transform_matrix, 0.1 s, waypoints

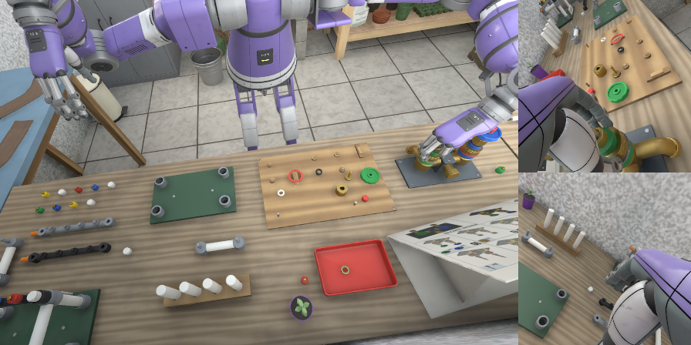R 295 -437 317, 0 1 -100, 100 0 0, 96, tips 15 -12 123, 21 106 124, 4 106 125, -13 107 122. L 456 388 90, -1 1 -100, -21 98 1, 35, tips 16 -23 124, 24 -73 125, 7 -74 126, -10 -43 56. Base. Camera 792 -78 663, -53 -1 -85, 14 99 -9
right matrix: -0.001 1.000 -0.001 0.295 1.000 0.001 0.005 -0.437 0.005 -0.001 -1.000 0.317; gripper: 0.096; thumb: 0.015 -0.012 0.123; index: 0.021 0.106 0.124; middle: 0.004 0.106 0.125; ring: -0.013 0.107 0.122
left matrix: -0.978 -0.209 -0.009 0.456 -0.210 0.978 0.007 0.388 0.007 0.009 -1.000 0.090; gripper: 0.035; thumb: 0.016 -0.023 0.124; index: 0.024 -0.073 0.125; middle: 0.007 -0.074 0.126; ring: -0.010 -0.043 0.056
base: 0.000 0.000 0.000

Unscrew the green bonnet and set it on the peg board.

right matrix: 0.000 1.000 0.000 0.295 1.000 0.000 0.001 -0.437 0.001 0.000 -1.000 0.317
left matrix: -0.665 -0.747 -0.004 0.455 -0.747 0.665 0.008 0.388 -0.003 0.008 -1.000 0.089; gripper: 0.020; thumb: 0.016 -0.039 0.120; index: 0.023 -0.066 0.123; middle: 0.006 -0.064 0.123
